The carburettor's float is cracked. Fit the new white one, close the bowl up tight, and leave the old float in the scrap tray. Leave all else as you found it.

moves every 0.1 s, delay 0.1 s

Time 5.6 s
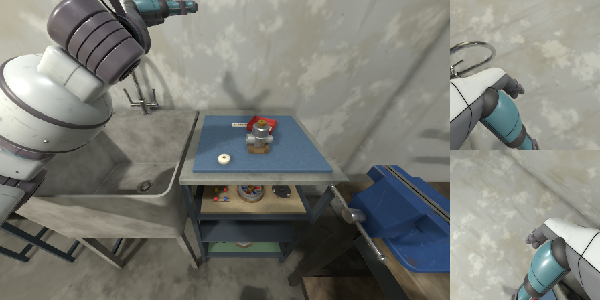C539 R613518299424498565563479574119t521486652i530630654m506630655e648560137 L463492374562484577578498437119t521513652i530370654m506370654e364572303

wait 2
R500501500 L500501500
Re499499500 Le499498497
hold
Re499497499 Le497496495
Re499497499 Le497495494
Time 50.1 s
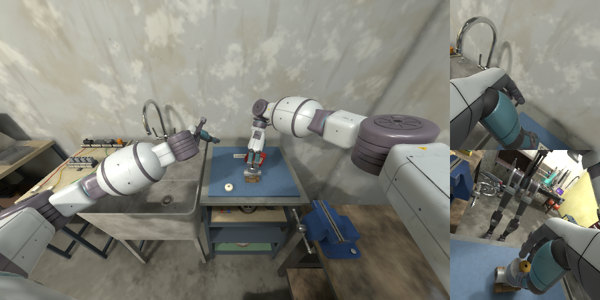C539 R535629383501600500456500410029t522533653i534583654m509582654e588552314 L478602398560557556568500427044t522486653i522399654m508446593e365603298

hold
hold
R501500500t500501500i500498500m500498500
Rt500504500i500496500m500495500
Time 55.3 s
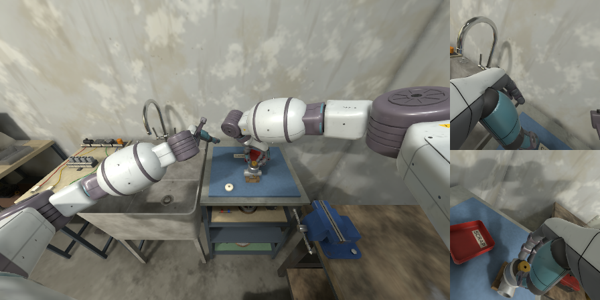C539 R534629384499600501600501490024t522535652i534579654m509582654e587539314 L478602397560557556569500427044t522486653i522399654m508446593e366603298

R500499500499552500500e474507509
R500500500499552500500
R500499501499552500500
R501501500499552501500
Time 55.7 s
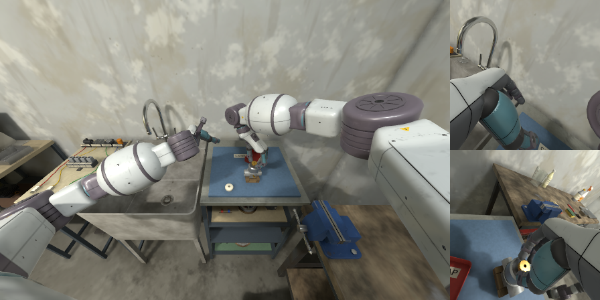C539 R535629384500600501564501423024t522536652i534579654m509582654e577543317 L478602397560557556568500427044t522486653i522399654m508446593e366603298

R502501500499552501500
R502501500499552501500t500500501
R501501500499552501500e530509490
R501500500499541501500t499499501i500502500
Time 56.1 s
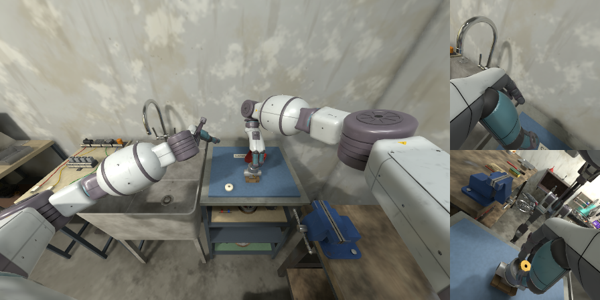C539 R535629383501600501491501400023t523537652i534579654m509582654e582551316 L478602397560557556568500427044t522486653i522399654m508446593e366603298

R500498500500520502500t499498500i500503500
R499499501500505502500t499497500
R498500501
hold
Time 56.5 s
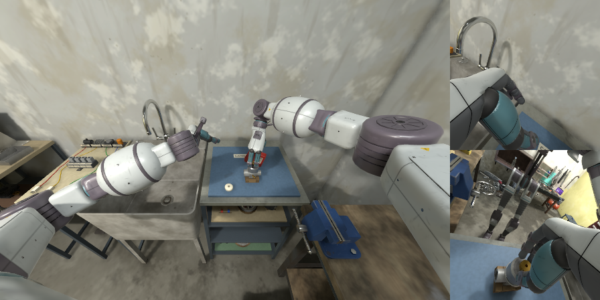C539 R535629383500600500455500411027t522534653i534581654m509582654e589552313 L478602397560557556568500427044t522486653i522399654m508446593e366603298

Ri500501500
Rt500501500m500499500
Rt500504500i500497500m500495500
R500500500500499500500
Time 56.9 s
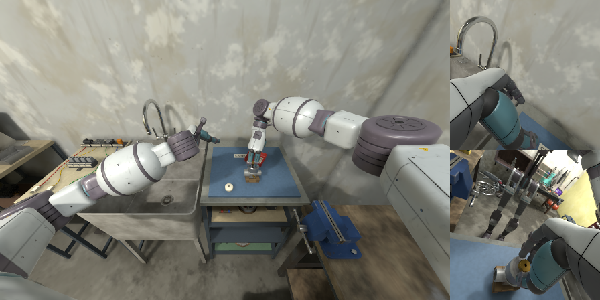C539 R535629383500600500456500410028t522534653i534582654m509582654e589552313 L478602397560557556568500427044t522486653i522399654m508446593e366603298

Ri500497501m501500500
R500500500500499500500t500503501i500497501
R500500500500498500500i500496500
R500500500500498500500t500504500i500494500
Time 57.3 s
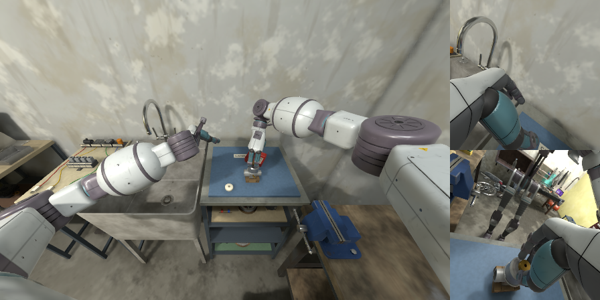C539 R535629383500600500457500410021t522538653i534578655m509581655e589552313 L478602397560557556568500427044t522486653i522399654m508446593e366603298

R500500500500496500500t500499500i500497500
R500500500500491500500t500506498i499497499m499497499
R499501500501474500500t501512497i499496498m499495498
R499501501501457499500t501517495i499494497m499493497
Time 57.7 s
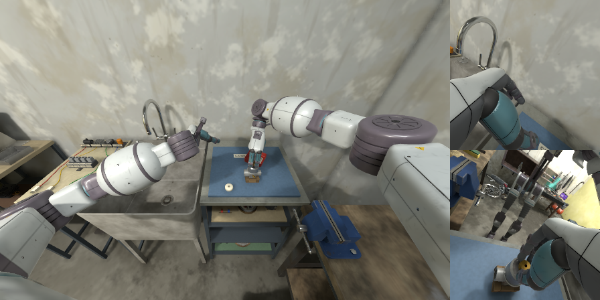C539 R535629383499600500464500407019t522538654i534575655m509581654e587552314 L478602397560557556568500427044t522486653i522399654m508446593e366603298

R497501500501449499500t501517495i499493498m500493498
R497500500501448499500
R498500499501447499500e489480503
R499501498501447499500
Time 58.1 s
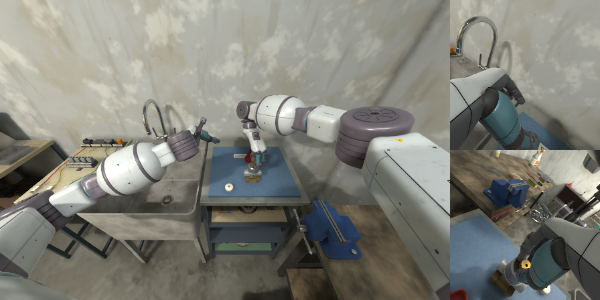C539 R535629384499600501542501409016t523541653i534575654m509579654e577546317 L478603397560557556568499427044t522486653i522399654m508446593e366603298

R499501498501447499500t499515495
R499501499501448499500
R500501499501448499500e517473494
R501501499501447500500
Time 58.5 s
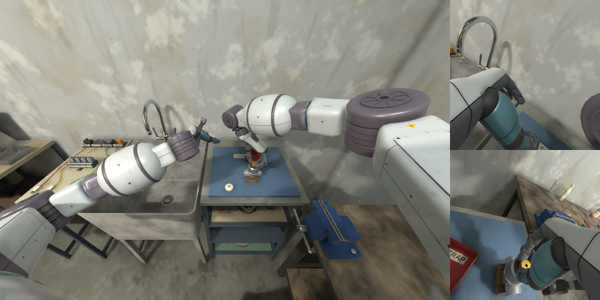C539 R534629384500600500594500466016t523541653i534574654m509579654e581536316 L478603398560557556568499427044t522486653i522399654m508446593e366603298

R501501499501447500500
R501501499501447500500
R501501499501447500500
R501501499501448501500e540481478
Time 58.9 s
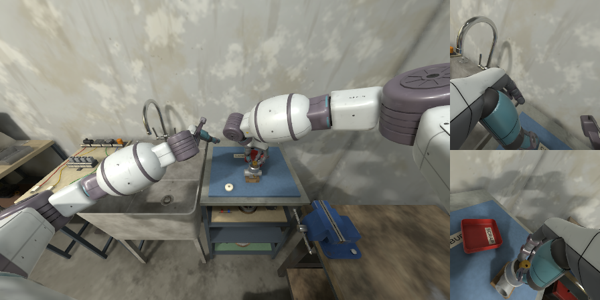C539 R534629384500600500594499534015t523541653i534574654m509579654e591528312 L478602397560557556568499427044t522486653i522399654m508446593e366603298

R502501500500448501500
R502501500500447501500
R502501500501447502500e542494472
R502501500501448502500t498515496
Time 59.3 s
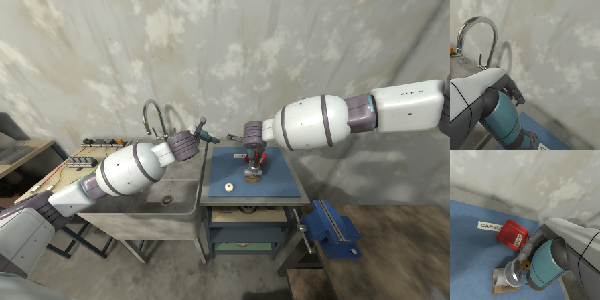C539 R534629384501600500542500591015t523541653i534574654m509579654e607521302 L478602397560557556568500427044t522486653i522399654m508446593e366603298

R502501500501455502500
R501502501500462502500e514491487
R501502501500467501500
R501501502500479501500
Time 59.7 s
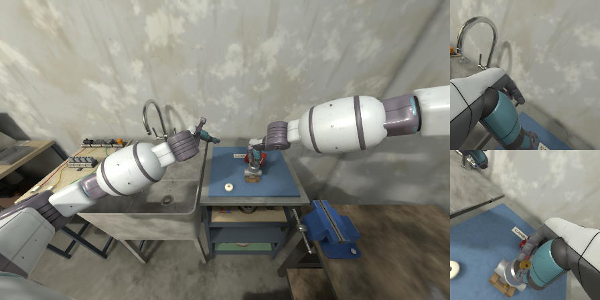C539 R534629383501600500470500595016t522540653i534574654m509579654e617516294 L478602397560557556568500427044t522486653i522399654m508446593e366603298

hold
R501501502500499501500
hold
Rt500513496i499496498m500494497
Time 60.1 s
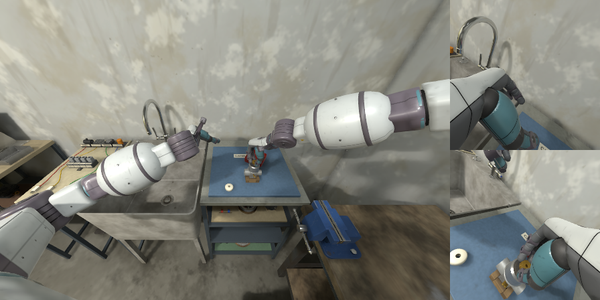C539 R534629383501600500458500591016t521540653i534574654m509579654e617515293 L478602397560557556568500427044t522486653i522399654m508446593e366603298

Rt500505499i500498499m500498499
R500500501500501501500t500499500i500501500m500501500e506508498
R500500501500506501500e510517497
R501501500500513500500i500501500m500501500e510520498
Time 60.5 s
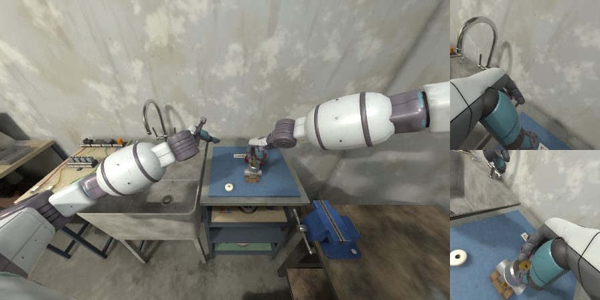C539 R534629383500600500462500592019t521538654i534574654m509580654e619518292 L478602397560557556568500427044t522486653i522399654m508446593e366603298

R501500500500524500500t500500499i500501500m500501500e509529500
R500502499500535500500t500498500i500503500m500503500
R500500500500543500500t500494500i500508500m500505500
R499500501500548499500i499508500m500503500
